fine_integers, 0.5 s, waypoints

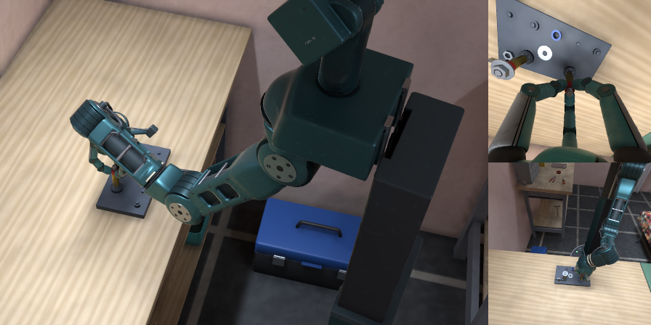R 535 -110 91, 0 0 -100, -5 100 0, 11, tips 0 -13 152, 12 7 152, -13 7 152. Base. Camera -150 828 1432, 24 -61 -75, -91 -42 5
53472,-10951,9145,-791,31375,7,1116,0,-1341,15152,1156,667,15201,-1290,745,15222,0,0,0

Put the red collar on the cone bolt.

53463,-10948,9058,-638,31382,26,1333,0,-1453,15162,1278,780,15220,-1396,748,15227,-7,0,-3
